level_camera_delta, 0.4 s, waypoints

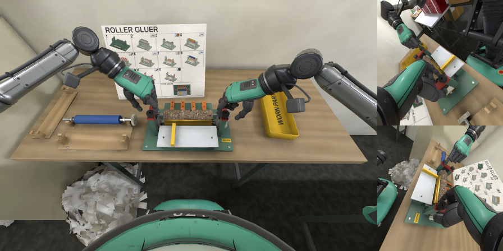R 135 368 281, -1 100 1, -97 -1 25, 21, tips 14 24 124, 14 78 126, 6 43 74, -10 40 66, -21 39 60. L -141 366 305, 0 100 0, -97 0 25, 21, tips 15 -24 124, 14 -78 126, 6 -43 74, -10 -40 66, -21 -39 59. Base. Head 0 50. Camera 1298, 0 83 55, 100 0 0

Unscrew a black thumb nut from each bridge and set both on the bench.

R473500511500503499495t500500500i501490499m500500500r500500500l500500500 L527500491500503500495t500500500i501509499m500500500r500500500l500500499 B500500500
